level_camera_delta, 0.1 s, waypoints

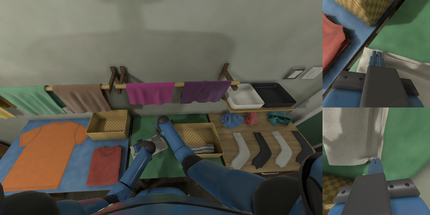R -7 881 438, -8 99 10, -68 -13 72, 2. L -178 877 343, -49 79 37, 81 26 53, 2. Base. Head -3 52. Camera 1684, 0 78 62, 100 0 0

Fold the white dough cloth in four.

R501501500501500500506 L500500500499500500506 B500500500
